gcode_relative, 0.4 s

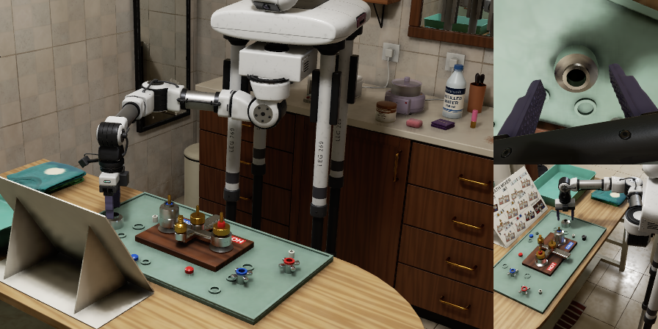R 664 -310 66, 1 0 -100, -96 -29 0, 70. Base. Camera 2271 661 935, -88 -31 -36, -35 94 3

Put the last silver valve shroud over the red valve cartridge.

G91 G1 X-0.7 Y-0.6 Z-27.9
